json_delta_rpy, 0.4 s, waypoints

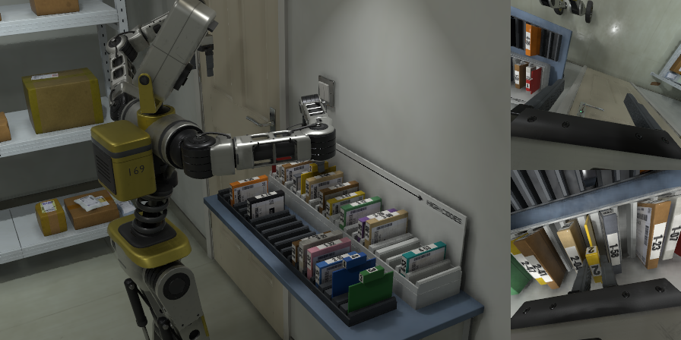R 517 -107 156, 14 -2 -99, 12 99 0, 17. L 380 360 396, 0 0 -100, 0 100 0, 110. Base. Camera -590 -1447 941, 50 76 -41, 83 -56 -3

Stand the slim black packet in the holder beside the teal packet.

{"right": {"position": {"x": 0.0, "y": 0.0, "z": 1.8}, "rotation": {"roll": 0.2, "pitch": 0.2, "yaw": -0.3}, "grip": 0.29}, "left": {"position": {"x": 0.6, "y": -0.1, "z": -0.3}}, "base": {"forward": 0.5, "left": 0.3, "turn_left": 0.1}}
